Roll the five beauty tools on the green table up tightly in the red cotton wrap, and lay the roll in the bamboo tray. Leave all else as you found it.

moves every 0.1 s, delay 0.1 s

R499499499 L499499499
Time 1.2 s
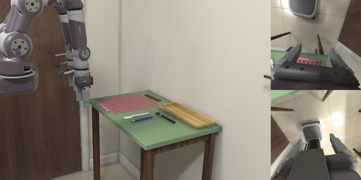C517 R441614562499600499542500409094e428488553 L413622651500600500458500591094e397496640

B503500501
B510498502
B520496504
B531495505
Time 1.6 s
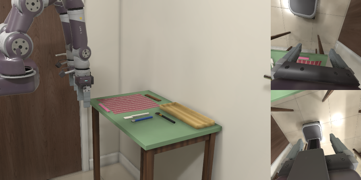C517 R442613563500600499543500409094e429488553 L414621652500600500457500590094e398496641

B541494507
B548492509
B555491510
B560491511
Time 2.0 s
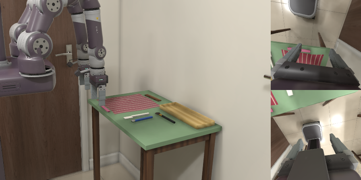C517 R460614570499600499545500410094e445488559 L429621658500600500455500589094e412496646

B564491512
R500500500 B565490512
B566490512
B563490511
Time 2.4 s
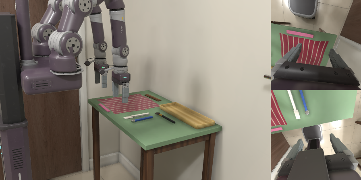C517 R485614582499600499548500412094e470488570 L452622669499600499452500588094e435496655

B561490511
B555491510
B548493509
B540494507
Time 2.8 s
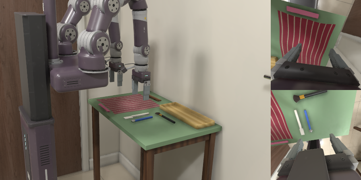C517 R509614593499600499550500414094e494488581 L473622679499600499449500586094e456496665

B531495506
B521496504
B510498502
hold
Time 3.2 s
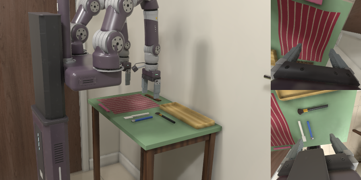C517 R520614599499600499552500414094e507488587 L482622684499600499448500586094e467496671

hold
hold
hold
hold
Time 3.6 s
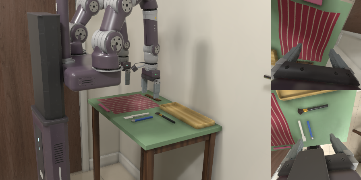C517 R519614598500600499552500414094e507488587 L481621683500600500448500586094e468496671

hold
hold
hold
R493507505 L511502502500513500500
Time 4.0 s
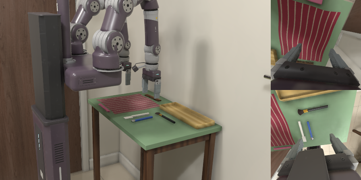C517 R519614599499600499552500414094e507488587 L482622684499600499448500586094e468496671

R488516513501501500460 L525505506500527500500
R483524520501502499460 L535507508500538500500
R479528523501503499460 L540507509501544499460
R475530525500503499470 L541508509501546499460
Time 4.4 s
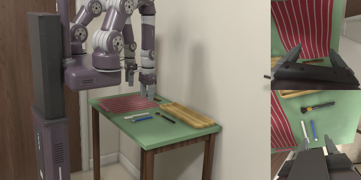C517 R514621605500600500550500413049e507493594 L493624686499600499487500599092e472500671

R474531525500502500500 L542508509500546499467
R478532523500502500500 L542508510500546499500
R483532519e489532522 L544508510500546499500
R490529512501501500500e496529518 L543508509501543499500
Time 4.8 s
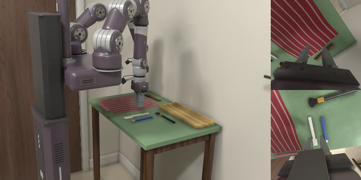C517 R505635614500600499547499412028e502506608 L511628691500600499552501586044e480509670

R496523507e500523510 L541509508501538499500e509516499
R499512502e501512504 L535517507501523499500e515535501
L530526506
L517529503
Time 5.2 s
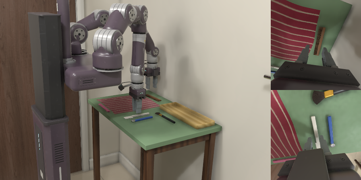C517 R503644617500600500546500411028e500516614 L527635694500600500583501555044e487521670

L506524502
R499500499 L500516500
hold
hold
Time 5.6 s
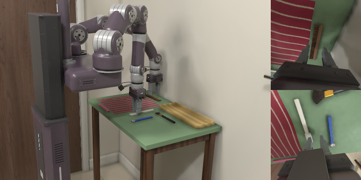C517 R503643617500600500547500411028e500516614 L530643695500600500583500555044e490533671

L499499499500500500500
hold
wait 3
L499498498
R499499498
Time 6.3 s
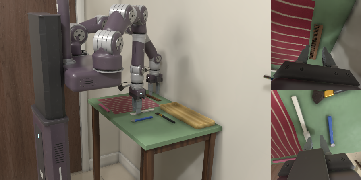C517 R503643617500600500546500411028e500516614 L530643695500600500583500555044e490534671

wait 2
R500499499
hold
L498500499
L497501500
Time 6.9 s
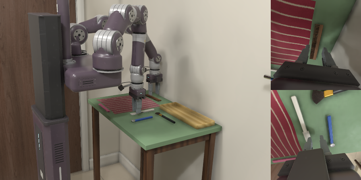C517 R503643617500600500546500411028e501515613 L530643695500600500583500555044e490533671

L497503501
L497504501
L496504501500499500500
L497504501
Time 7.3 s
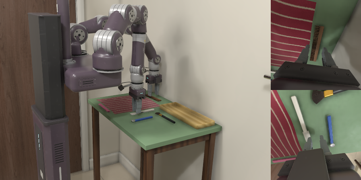C517 R503643617500600500546500411028e501515613 L529645695500600500583500555044e489534671

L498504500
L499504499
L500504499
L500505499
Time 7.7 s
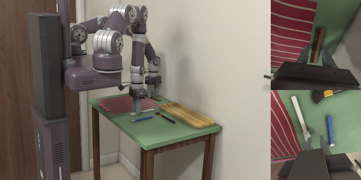C517 R503643617500600500546500411028e501515613 L528647696500600500583500556044e489536672

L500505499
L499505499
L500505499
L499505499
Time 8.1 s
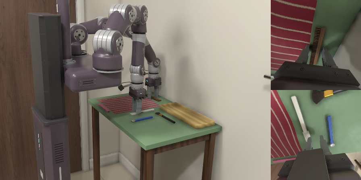C517 R503643617500600500546500411028e501515613 L528650696500600500583500556044e489538672

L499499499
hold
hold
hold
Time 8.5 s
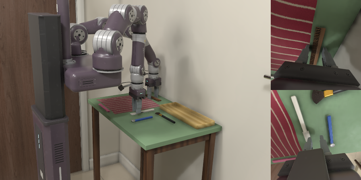C517 R503643617500600500546500411028e501516613 L528650696500600500583500556044e489539672

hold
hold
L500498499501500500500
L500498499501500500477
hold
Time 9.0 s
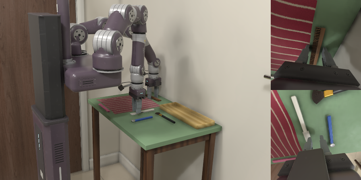C517 R503643617500600500546500411028e501515613 L528650696500600500583500556044e490539672

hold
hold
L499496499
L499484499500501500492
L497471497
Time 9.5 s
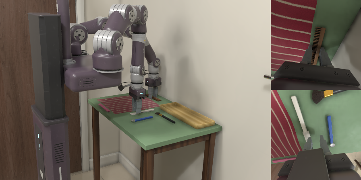C517 R503643617500600500546500411028e501515613 L528649696500600500583500556027e490538671

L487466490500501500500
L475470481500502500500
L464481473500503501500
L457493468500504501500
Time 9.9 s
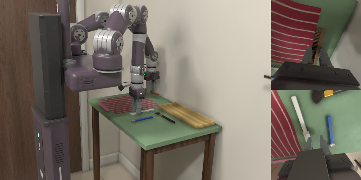C517 R503643617500600500546500411028e501516613 L523638692501600501584499554027e487523670

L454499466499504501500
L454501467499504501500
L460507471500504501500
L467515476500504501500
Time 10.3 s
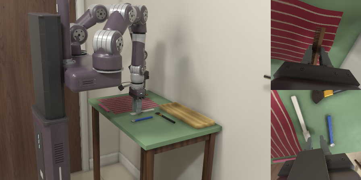C517 R503643616500600500546500411028e501516613 L505636679500600501587499550027e483513666

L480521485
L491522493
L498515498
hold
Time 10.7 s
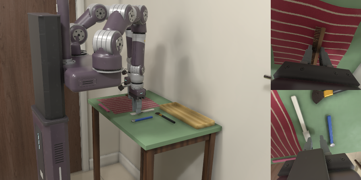C517 R503643616500600500546500411028e501516613 L496644673499600500588500547027e484517665

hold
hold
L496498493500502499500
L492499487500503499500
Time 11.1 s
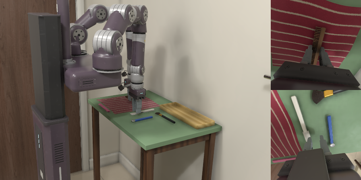C517 R503643616500600500546500411028e501516613 L496645673500600500588500547027e484519665

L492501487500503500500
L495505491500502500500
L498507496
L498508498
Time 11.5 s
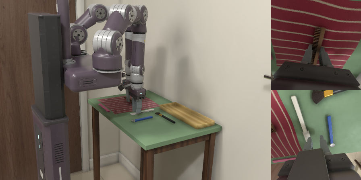C517 R503643616500600500546500411028e501516613 L494646669500600500590500543027e485519664

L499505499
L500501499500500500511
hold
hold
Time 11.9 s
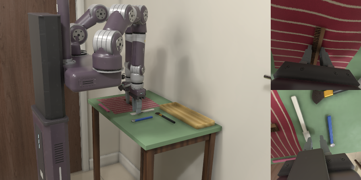C517 R503643617500600500546500411028e501516613 L494649669501600500590499543038e485521664

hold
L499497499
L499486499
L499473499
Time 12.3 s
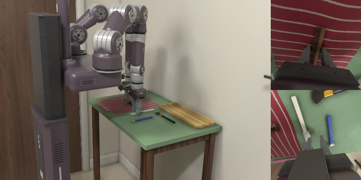C517 R503643617500600500546500411028e501516613 L493648668500600500590500543038e485521663

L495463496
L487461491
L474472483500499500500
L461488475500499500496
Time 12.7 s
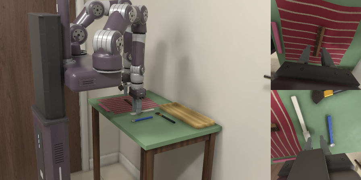C517 R503643616500600500546500411028e501516613 L490633666501600501590499543038e481508661

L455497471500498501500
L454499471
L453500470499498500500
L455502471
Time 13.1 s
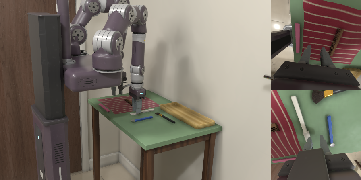C517 R503643616500600500546500411028e501516613 L472632655501600501589499545034e478504657

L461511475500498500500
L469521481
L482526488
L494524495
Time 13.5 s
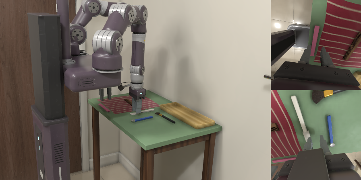C517 R503643616500600500546500411028e501516613 L457638646501600501588499547034e479513655

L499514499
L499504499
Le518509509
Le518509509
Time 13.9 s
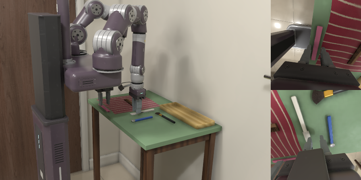C517 R503643617500600500546500411028e501516613 L456643646501600500588499547034e481521655

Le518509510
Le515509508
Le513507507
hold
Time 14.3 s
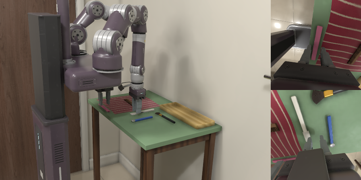C517 R503643616500600500546500411028e501516613 L456643646501600500588499547034e483522656

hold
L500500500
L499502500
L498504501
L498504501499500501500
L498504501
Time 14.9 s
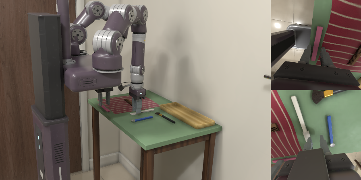C517 R503643616500600500546500411028e501516613 L456644646501600500588499547034e482523657

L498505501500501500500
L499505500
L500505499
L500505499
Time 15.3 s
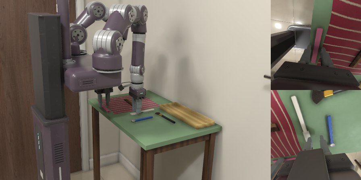C517 R503643617500600500546500411028e501516613 L456646647500600500589500546034e482525659

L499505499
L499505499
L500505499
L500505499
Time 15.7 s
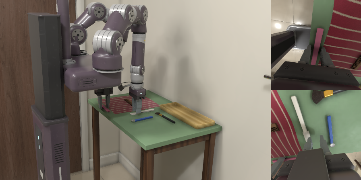C517 R503643616500600500546500411028e501516613 L455649646500600500589500546034e483528659

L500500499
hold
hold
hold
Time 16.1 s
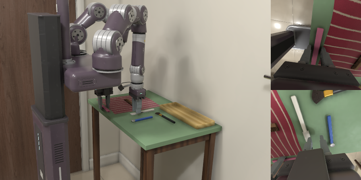C517 R503643616500600500546500411028e501516613 L456649646500600500589500546034e483529658

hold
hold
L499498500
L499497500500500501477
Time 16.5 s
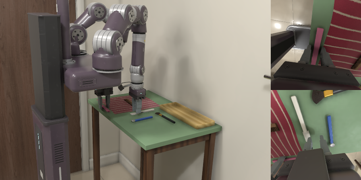C517 R503643616500600500546500411028e501516613 L456649646500600500589500546034e483528658

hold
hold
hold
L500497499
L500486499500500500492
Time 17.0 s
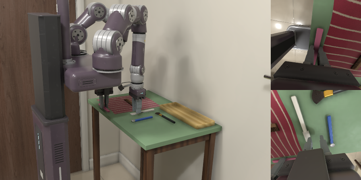C517 R503643616500600500546500411028e501516613 L455648647499600500589501546017e483528658

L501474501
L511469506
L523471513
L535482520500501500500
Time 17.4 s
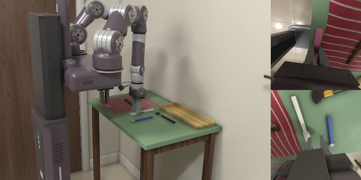C517 R503643616500600500546500411028e501516613 L457640648500600500589500546017e481517658

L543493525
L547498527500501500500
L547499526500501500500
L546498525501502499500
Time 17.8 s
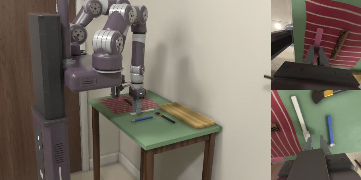C517 R503643617500600500546500411028e501516613 L474636657499600499589501545017e480508660

L544499525
L540504523501501500500
L534510519500501500500
L522516512
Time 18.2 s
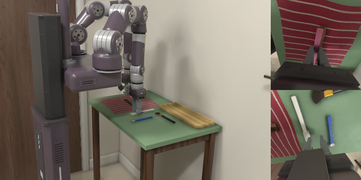C517 R503643616500600500546500411028e501516613 L493636668499600500590501544017e482510662

L510519506
L502513501
hold
hold
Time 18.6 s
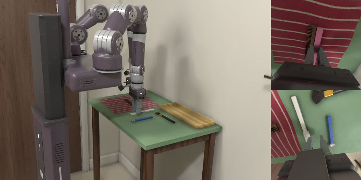C517 R503643617500600500546500411028e501516613 L499643671499600499590501543017e485517664

hold
R503493505 L501503500
R507489512 L503506501501500500500
R513491521 L502507501
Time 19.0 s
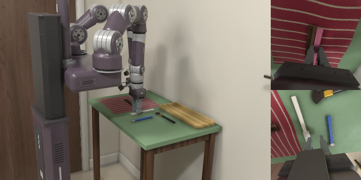C517 R503642617500600500547500411028e501515613 L499644671500600500590501543017e485518664

R517496527 L500506499
R515502524500501500500 L500504499
R510506516 L500501499500500499510
R504505507
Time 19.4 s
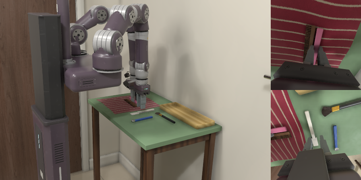C517 R510641627500600500546500411028e502515614 L500647672500600500590500543017e486521664

R501501503 L499499499500500500500
hold
R500499499 L499497499
Re501500501 L499486499e491490495
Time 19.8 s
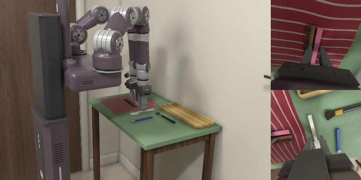C517 R511642629500600500546500411028e503516615 L500647672500600500590500543027e486521664

L499473500
L497463507
L494462517
L490474532
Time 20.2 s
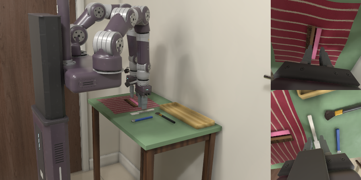C517 R511642629500600500546500411028e503516615 L499638673500600500590500543027e482513663

L487488544
L485495551
L484496552
L484496551
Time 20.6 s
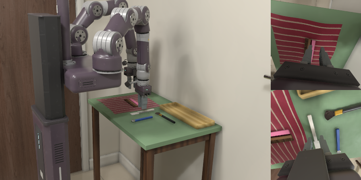C517 R511642629500600500546500411028e503516615 L495631689500600500590500543027e474508672

L484495551
L484495550
L485496547
L488497537
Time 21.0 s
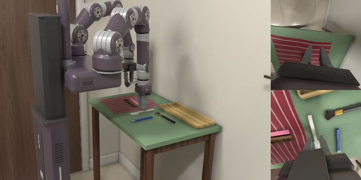C517 R511642629500600500546500411028e503516615 L489629711500600499590500543027e466511684

L491497527
L495498514
hold
hold
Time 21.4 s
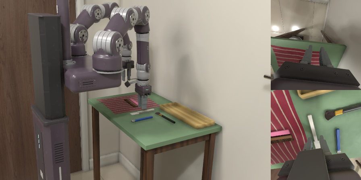C517 R511642629500600500546500411028e503516615 L485628723500600500590500543027e462513689

hold
hold
hold
R500501500500499500500
R501503502
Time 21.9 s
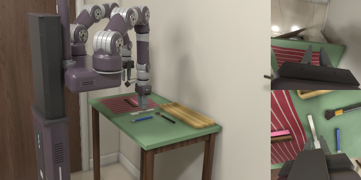C517 R511642629500600500546500411028e503516615 L485628723500600500590500543027e462513689

R501504503500499500500
R501503503
R501503502500499500500
R501504500
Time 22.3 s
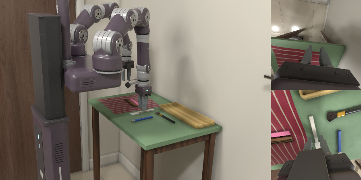C517 R512644631500600500547500412028e503518616 L485628723500600500590500543027e462513689

R500505499
R500505499
R500505499
R500505499
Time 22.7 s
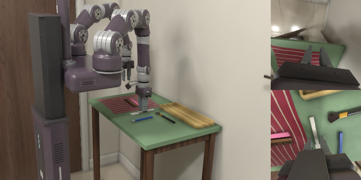C517 R512646631500600500548500412028e503520616 L485628723500600500590500543027e462513689

R499505499
R499505499
R500505499
R500505499
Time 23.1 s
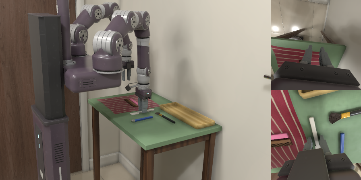C517 R512649631500600499548500412028e504523617 L485628723500600500590500543027e462513689

R500505499
R500505499
R500499499
hold
